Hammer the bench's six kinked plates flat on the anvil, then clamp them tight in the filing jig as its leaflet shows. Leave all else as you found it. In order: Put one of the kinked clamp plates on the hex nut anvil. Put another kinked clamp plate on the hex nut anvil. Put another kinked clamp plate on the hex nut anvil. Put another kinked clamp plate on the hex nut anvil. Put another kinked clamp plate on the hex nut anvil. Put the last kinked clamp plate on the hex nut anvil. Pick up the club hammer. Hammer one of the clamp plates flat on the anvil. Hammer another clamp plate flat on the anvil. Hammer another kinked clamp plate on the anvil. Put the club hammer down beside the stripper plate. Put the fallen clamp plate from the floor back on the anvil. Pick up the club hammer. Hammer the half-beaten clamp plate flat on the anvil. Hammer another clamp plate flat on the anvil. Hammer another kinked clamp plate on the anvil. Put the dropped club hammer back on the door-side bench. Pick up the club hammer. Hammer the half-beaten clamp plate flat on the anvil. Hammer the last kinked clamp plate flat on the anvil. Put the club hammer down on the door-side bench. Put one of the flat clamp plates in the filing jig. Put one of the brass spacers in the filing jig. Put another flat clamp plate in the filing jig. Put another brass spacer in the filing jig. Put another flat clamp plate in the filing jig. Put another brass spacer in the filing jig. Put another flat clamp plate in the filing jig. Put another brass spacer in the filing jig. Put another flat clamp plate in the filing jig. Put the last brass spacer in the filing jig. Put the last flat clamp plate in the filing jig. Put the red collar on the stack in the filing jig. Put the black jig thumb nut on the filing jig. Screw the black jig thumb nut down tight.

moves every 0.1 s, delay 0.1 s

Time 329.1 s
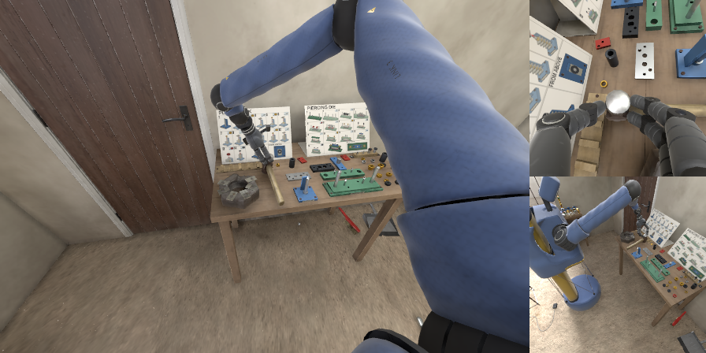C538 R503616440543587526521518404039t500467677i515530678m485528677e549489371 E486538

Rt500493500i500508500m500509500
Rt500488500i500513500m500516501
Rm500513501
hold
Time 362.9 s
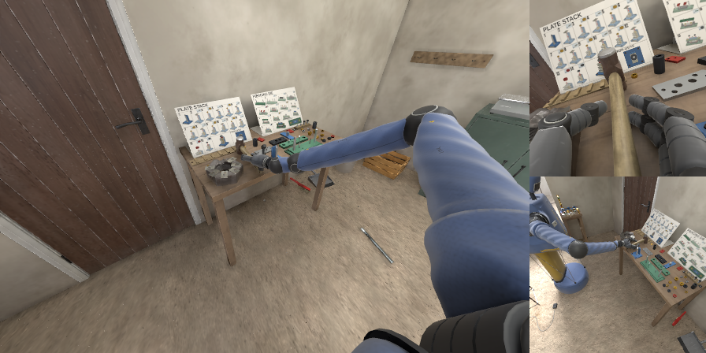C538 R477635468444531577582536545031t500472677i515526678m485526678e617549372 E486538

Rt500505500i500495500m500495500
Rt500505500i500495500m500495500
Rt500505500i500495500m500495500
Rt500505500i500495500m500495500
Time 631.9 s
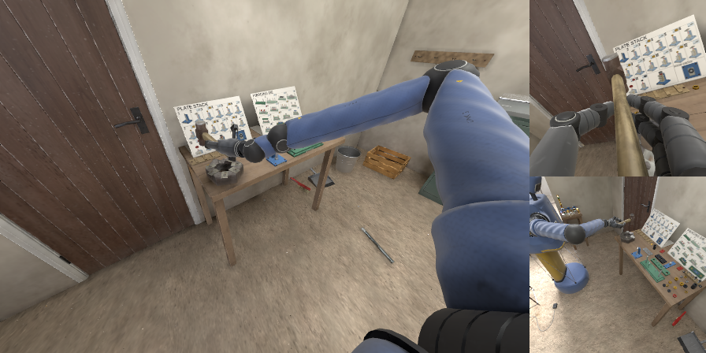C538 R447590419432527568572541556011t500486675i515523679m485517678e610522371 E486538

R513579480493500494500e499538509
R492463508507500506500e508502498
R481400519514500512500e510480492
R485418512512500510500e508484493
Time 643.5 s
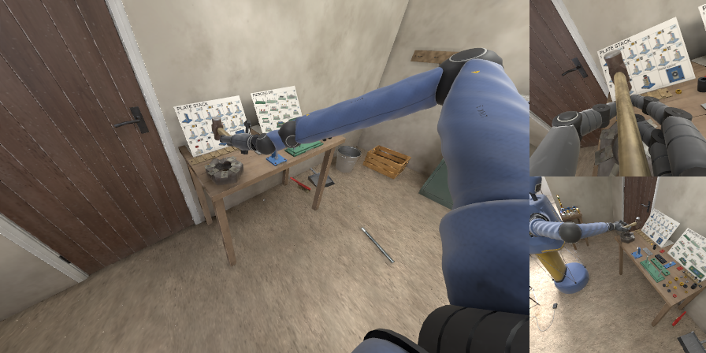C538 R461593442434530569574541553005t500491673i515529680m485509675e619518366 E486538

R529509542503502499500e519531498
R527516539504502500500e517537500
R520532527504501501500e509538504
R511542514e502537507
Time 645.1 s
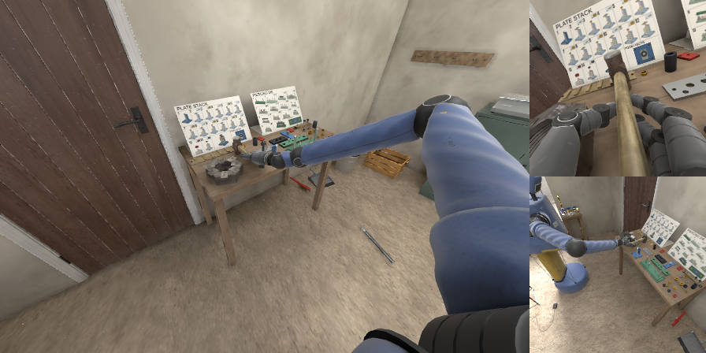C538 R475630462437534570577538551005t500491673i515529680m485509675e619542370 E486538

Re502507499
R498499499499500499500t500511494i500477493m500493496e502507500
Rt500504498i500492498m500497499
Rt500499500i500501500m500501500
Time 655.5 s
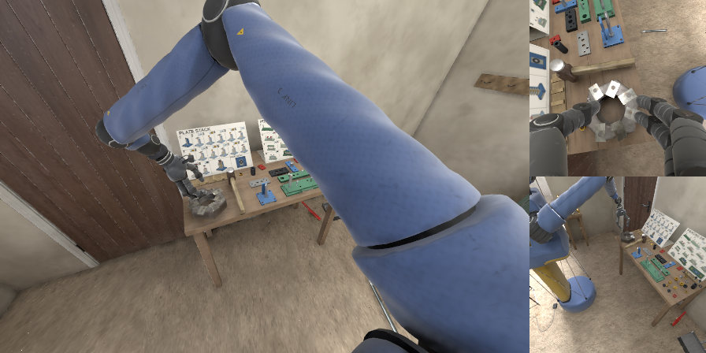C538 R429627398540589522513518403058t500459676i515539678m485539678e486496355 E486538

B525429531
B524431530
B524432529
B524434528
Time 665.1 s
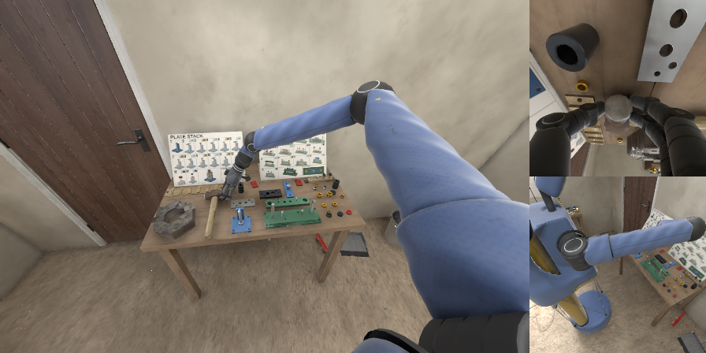C538 R445665423445583496510502401037t500470676i515528678m485530678e581542384 E486538

R499501499498499507500
hold
hold
Rt500519494i500484495m500483495
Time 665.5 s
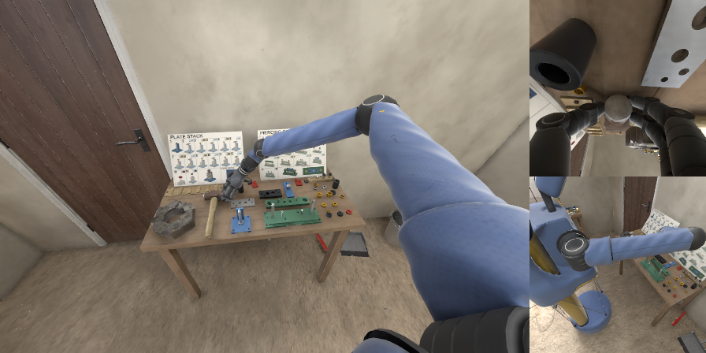C538 R444666424438578493512500401037t500470676i515528678m485530678e584545383 E486538

Rt500506499i500494499m500494499
Rt500499500i500501500m500501500
Rt500498500i500502500m500502500
Rt500498500i500504500m500504500
R500499499500500500500t500497500i500504500m500504500
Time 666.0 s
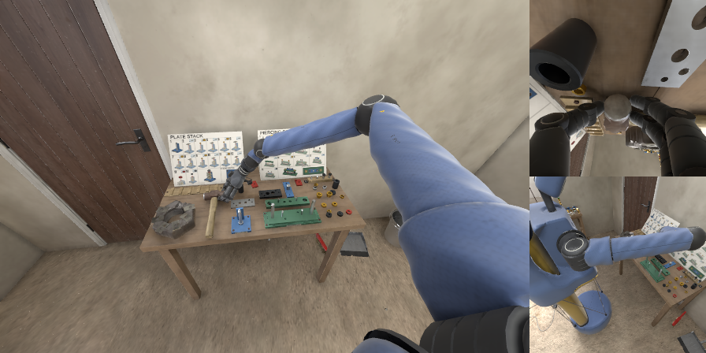C538 R444666423438578493512500401042t500467676i515530678m485532678e584545383 E486538

Rt500492500i500509500m500509500
Rt500492500m500510500
R499499498t500495500m500509500
Rt500499500i500502500m500507500
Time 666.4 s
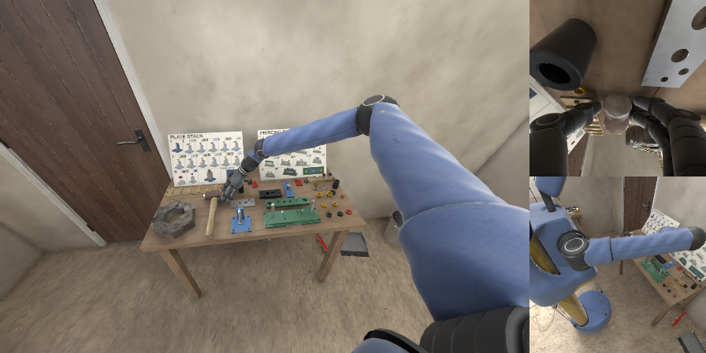C538 R445666424438578493512500401057t500459676i515538678m485539678e584545383 E486538

Rm500504500
hold
Rm500501500
Rm500499500
R501497499
R509486499m500498500
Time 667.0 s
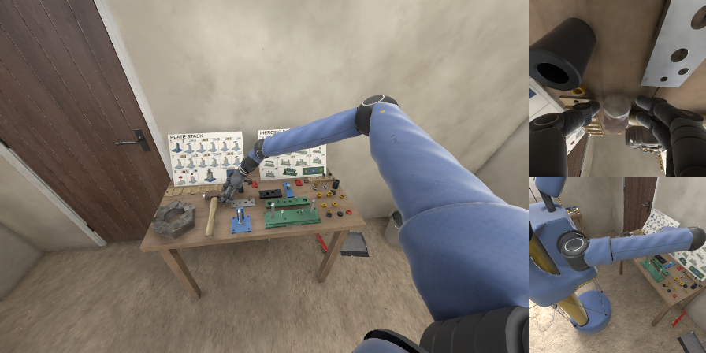C538 R444666423438578493512500401059t500459676i515539678m485543678e584545383 E486538

R516473499501499499500m500497500
R513466494502495496500
R503469487504489491500e482459499
R493474484506485486500e460451501
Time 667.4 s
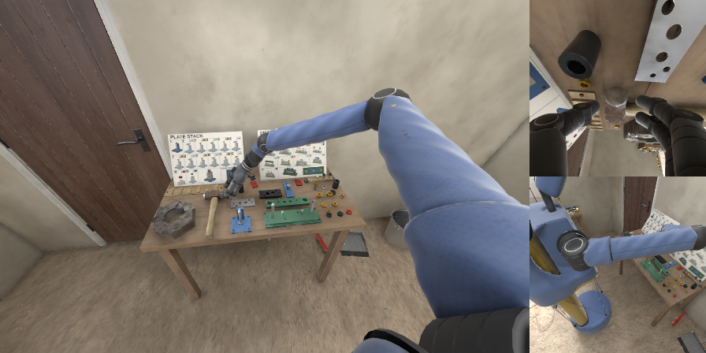C538 R449655421443582491519503402058t500459676i515539678m485540678e586534382 E486538

R487477483508482483500
R487480483508482482500
R489480484508482482500e441461496
R489480484508482482500e442470495
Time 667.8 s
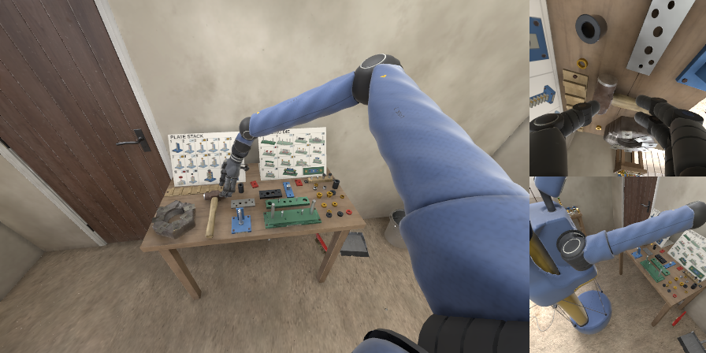C538 R447648416463592489541506409058t500459676i515539678m485540678e565514381 E486538

R489481483508481482500
R487481481508481482500
R487480481508482482500e435471485
R487481481506485485500e449483488
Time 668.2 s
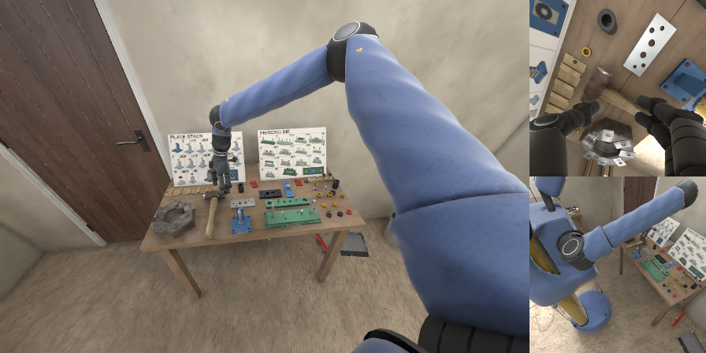C538 R443640409488599494564503423058t500459676i515539678m485540678e542501376 E486538

R491485485504490489500e463490491
R495491491503495494500
hold
hold
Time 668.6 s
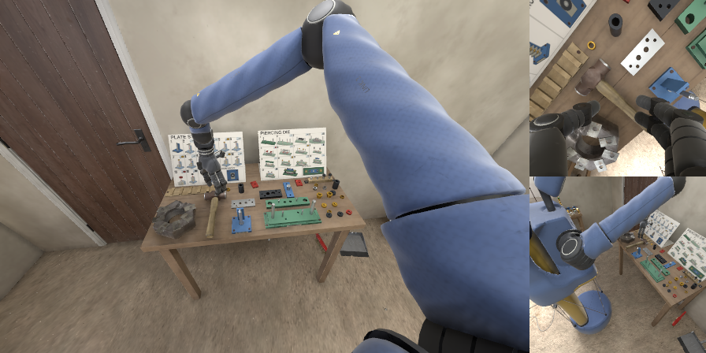C538 R441636405501600499573499432058t500459676i515539678m485540678e533497373 E486538

hold
hold
hold
R498498498
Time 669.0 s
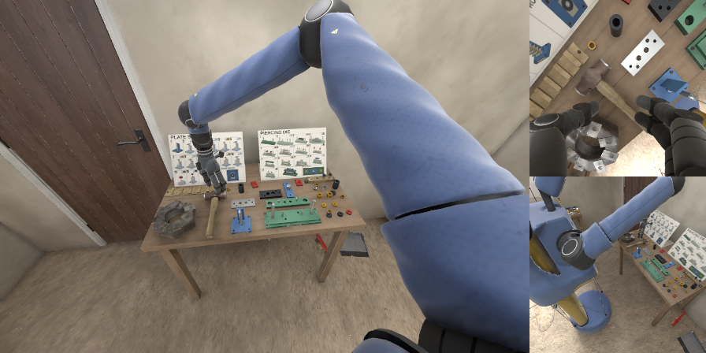C538 R441636405501600499573499432058t500459676i515539678m485540678e533497373 E486538

hold
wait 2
Rt500497501i500503501m500502501
Rt500486504i500515503m500514503
Rt500471505i500533504m500532504
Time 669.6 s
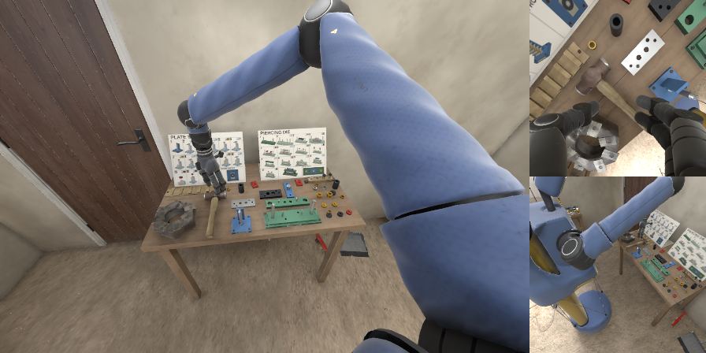C538 R441636405501600499573499432061t500457677i515541679m485541678e532497373 E486538

Rt500460501i500538501m500538501
Rt500463497i500535497m500535497
Rt500478496i500522496m500522496
Rt500489497
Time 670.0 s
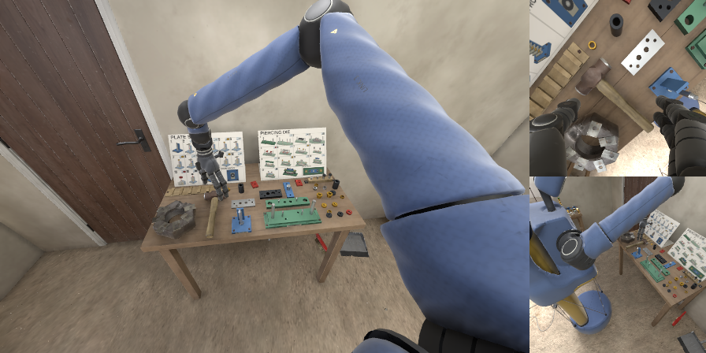C538 R441636405501600499573499432147t500414679i515584680m485584680e532497373 E486538

Rt500496498
Ri500501499
R495499495500495500500t500508499i500492499m500492499
R488500489500486500500t500512500i500488500m500488500
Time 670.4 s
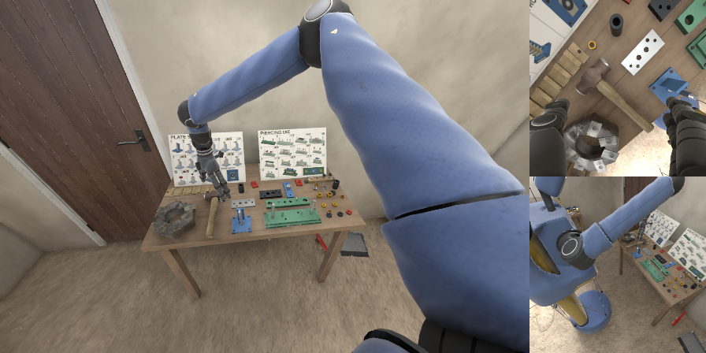C538 R441636405501600499574499432152t500408677i515590678m485590678e532497373 E486538

R482501484500478500500t500512500i500489500
R481500483500474500500t500509500i500489500m500489500
R483500484500472500500t500507500i500489500m500489500
R485500486500472500500t500506499i500490499m500490499e479492490
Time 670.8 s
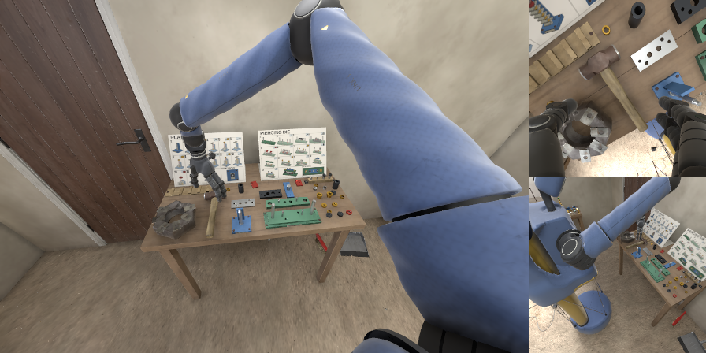C538 R434636399501600499591498459129t500423677i515574679m485575679e524494370 E486538

R486501487500472500500t500506499i500489499m500490499e483497494
R486500488500472500500t500507500i500489500m500489500e488505499
R487500488500472500500t500508500i500488500m500488500e490504499
R487500488500472501500t500508500i500487500m500487500
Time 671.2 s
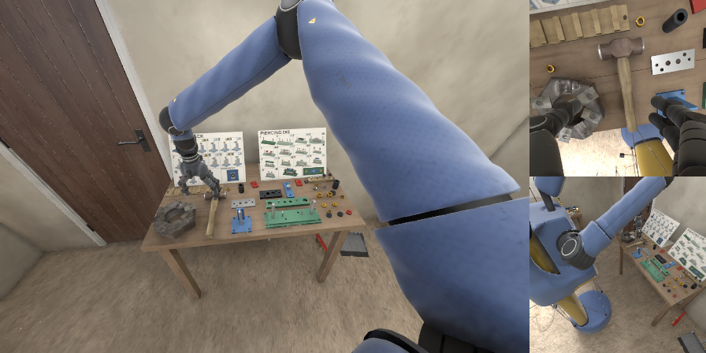C538 R428637394502600499600498500108t500431677i515561678m485561678e518493368 E486538

R487499488500472501500t500509500i500488500m500488500
R487500487500472500500t500509500i500488494m500488495
R486500487500472500500t500509500i500488489m500488490e488505498
R486500488501472500500t500509500i500487483m500487483e490507500
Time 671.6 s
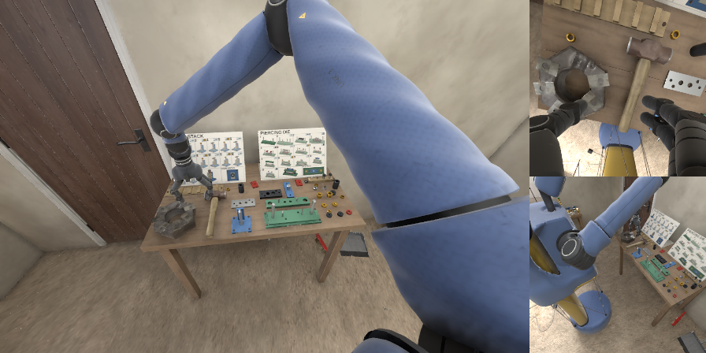C538 R423637389502600500592498540081t500442677i515545675m485545675e512491365 E486538

R486500488500472500500t500509500i500489488m500488487e486502496
R485500486500472500500t500512492i500489493m500489492e481495490
R484502485500473500500t500512488i500496498m500492498e484501494
R484503485500474501500t500512484i500495499e489509500
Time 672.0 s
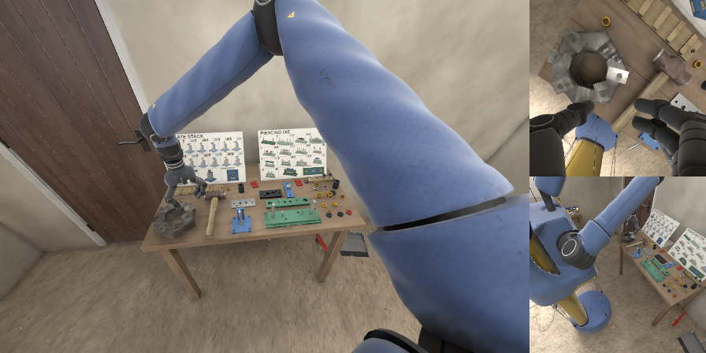C538 R417638384502600501568498573052t500455673i515530661m485530660e506490362 E486538

R487508488500480501500t500511489i500497500m500497500e490513503
R490516491500489500500t500509494i500497500
R493520493500496500500t500507498
R496520496t500496503i500498499m500498499e495520508
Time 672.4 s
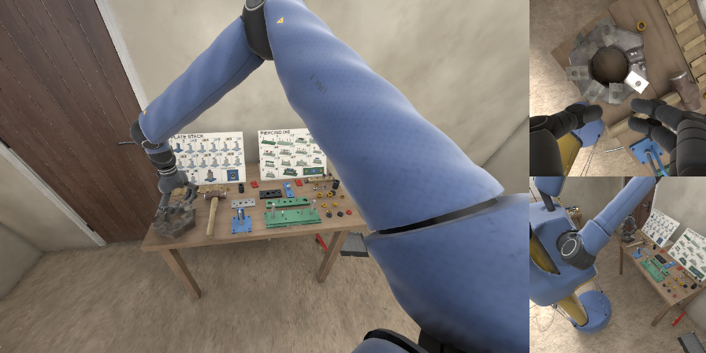C538 R412643380501600501548499588035t500469659i515527660m485526660e502495362 E486538

R499513498t500501501i500494498m500494498e501518509
R501506499t500503499i500499500m500501500e501514507
Ri500501501m500502501
R500499499i500503501m500503501
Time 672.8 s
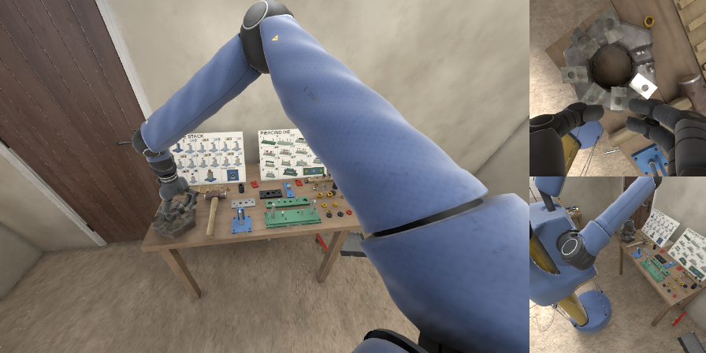C538 R412648380501600501548499588031t500471659i515524660m485525660e502499365 E486538

hold
hold
hold
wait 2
R500499499
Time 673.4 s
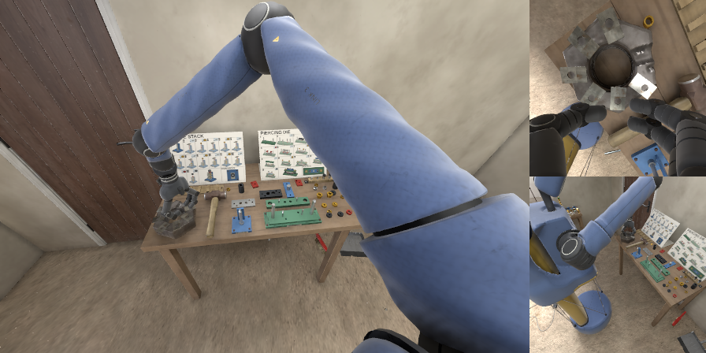C538 R412648380501600501548499588031t500472658i515526660m485526660e502499365 E486538

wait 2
R500499499
hold
R500500499
R499507499
R499516500501499500500
R499521500e497524509
R499520500501500500500e501531513
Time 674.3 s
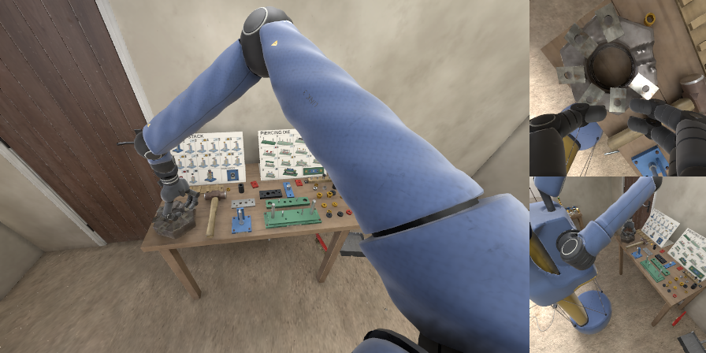C538 R412654380501600501547498588031t500472658i515526660m485526660e502504367 E486538

R500517500
R500512499
R499505499
hold
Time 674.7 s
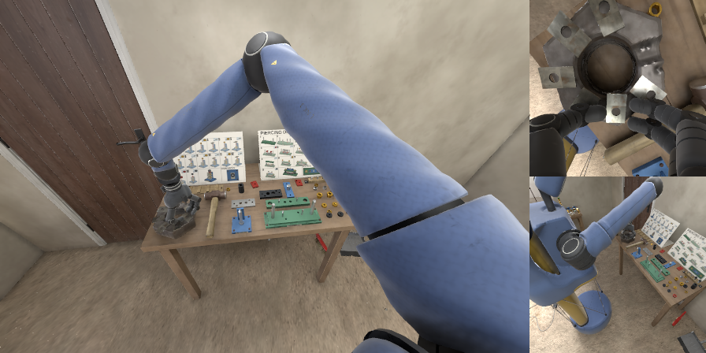C538 R412659380501600502548498588031t500472658i515526660m485526660e502511369 E486538

hold
hold
Rt500504500i500496500m500496500
Rt500505500i500495500m500495500
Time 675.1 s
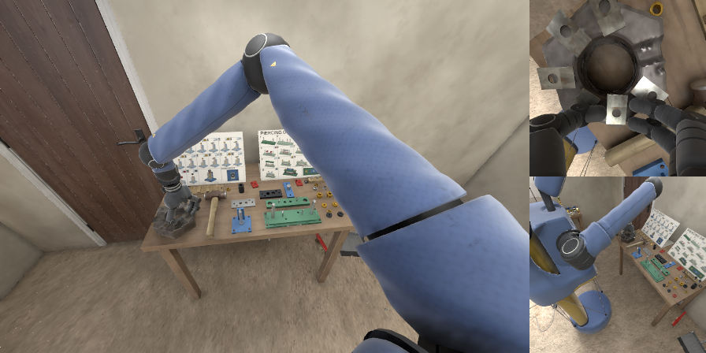C538 R412659381501600502548498588027t500474658i515524660m485524660e502511369 E486538

Ri500495500m500495500
Rt500503500i500495500m500495500
Rt500499500i500499500m500499500
Rt500501499i500498499m500498499
Ri500498498m500498498
Rt500504499i500497499m500497499
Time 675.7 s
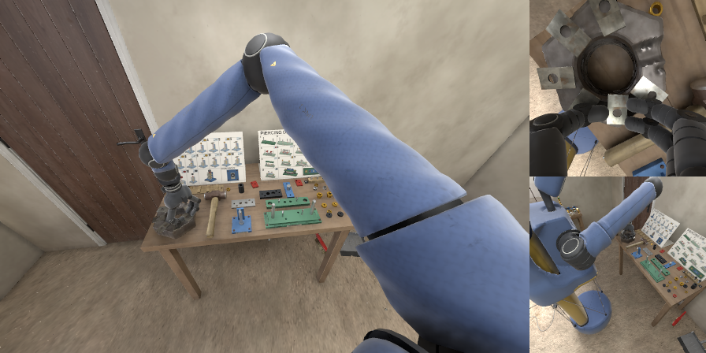C538 R412659381501600502548498588023t500475658i515521660m485521660e502511369 E486538

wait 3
R500500499t500503498
hold
hold
R500488499500502500500
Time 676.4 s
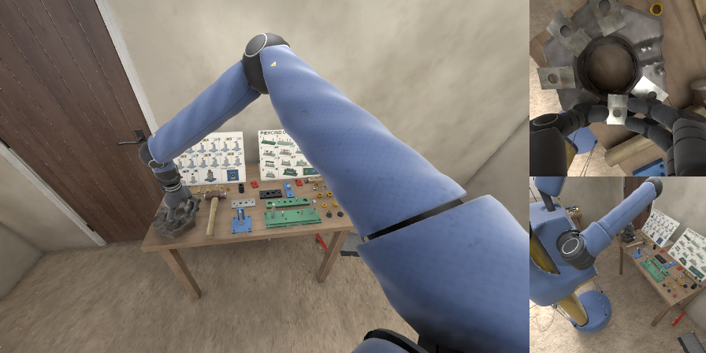C538 R412659381501600502548498588023t500476659i515521660m485521660e502511369 E486538

R500475499500505500500
R500463499500518500500
R500461498500532500500
R502466498500541500500
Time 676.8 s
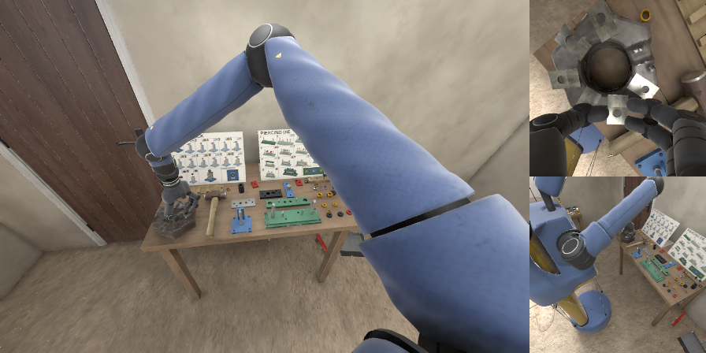C538 R412649380501600502562498578023t500476659i515521661m485521660e507505369 E486538

R506474498500545499500
R511481497499547499500
R516485497499548499500
R521490496500548499500e525512512
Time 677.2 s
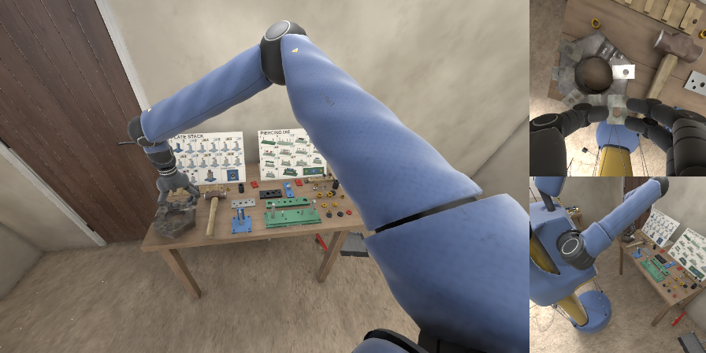C538 R417638380502600500599498515023t500476659i515521661m485521660e515508373 E486538

R524493495500547499500e526511511
R527495494500547500500e530513512
R528498493499547500500e532514512
R528500494499547499500e531517512
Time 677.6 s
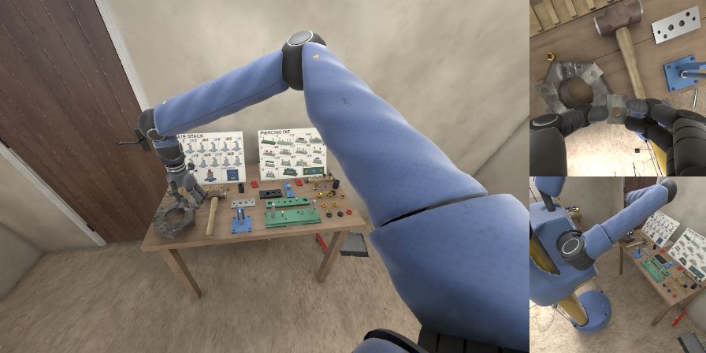C538 R428636378501600500586499449023t500476659i515521661m485521660e529512378 E486538

R527500494499547499500e528517510
R526500494500547499500
R526499494500547499500
R526500494499547499500
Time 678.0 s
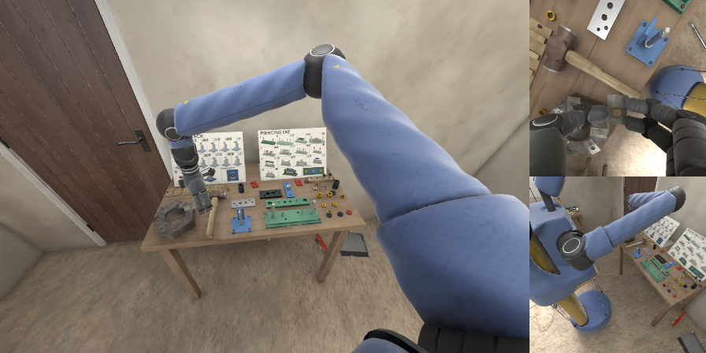C538 R437636376500600499542499409023t500476659i515521661m485521661e541518382 E486538

R527501494499547500500e531516506
R526500495500546500500e529507503
R527499494500546499500e525493499
R528500493499546499500e527496499
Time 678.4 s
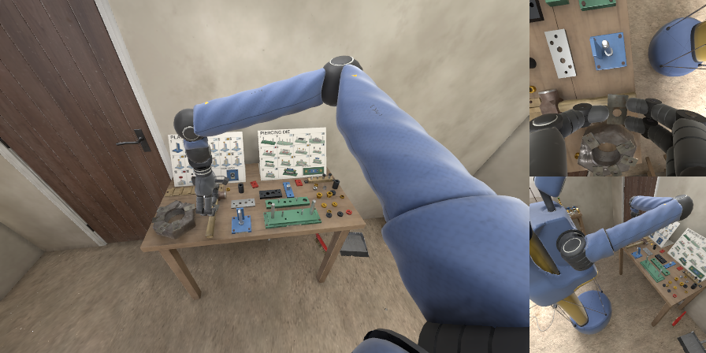C538 R449637374499600499476499403023t500476659i515521661m485521661e553520383 E486538

R529500493499546500500e531504500
R531500494500546500500e532498498
R533499494500545499500e530488495
R533499493499541499500e527480492
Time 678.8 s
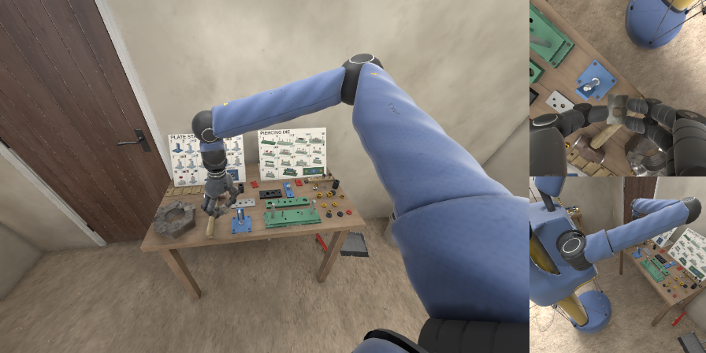C538 R463637372498600500416499445023t500476659i515521661m485521661e566518382 E486538

R532500492499538500500e531487493
R527503494500529500500e526498496
R520508496500518499500
R510512498499508499500
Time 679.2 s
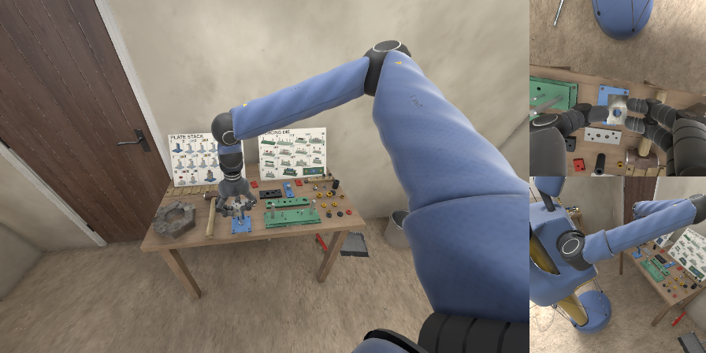C538 R475639370498600500401498485023t500476659i515521661m485521661e576515380 E486538

R503515499
R500512499
hold
R500499498501500500500
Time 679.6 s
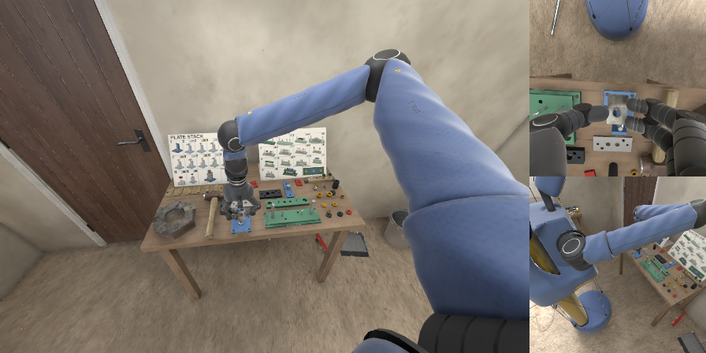C538 R476644369499600499401499487023t500476659i515521661m485521661e576519381 E486538

hold
hold
hold
hold
hold
